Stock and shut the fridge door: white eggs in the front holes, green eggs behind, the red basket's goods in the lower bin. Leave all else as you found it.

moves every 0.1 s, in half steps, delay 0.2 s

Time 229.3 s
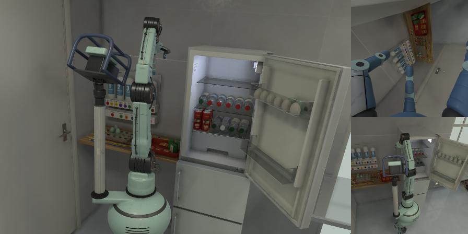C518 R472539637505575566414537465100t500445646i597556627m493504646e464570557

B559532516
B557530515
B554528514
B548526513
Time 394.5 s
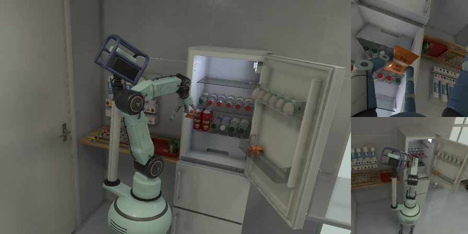C518 R527613624523582552415491552097t500453647i597556627m492506647e454575529

B495500467
B497500479
B499500490
B500500496
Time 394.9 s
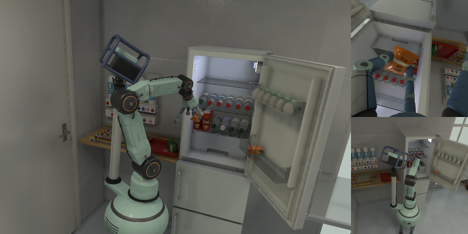C518 R534613614530582548423491563097t500453647i597556627m492506647e449575530

B501500494
B501500490
B501500490
B501500494
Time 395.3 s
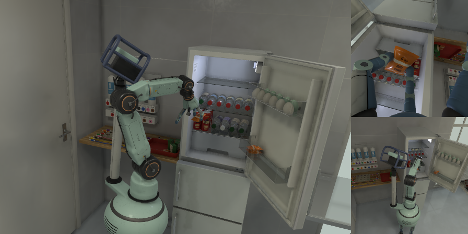C518 R536613612532582547425491565097t500453647i597556627m492506647e448575531

hold
B500500499
hold
B500500498
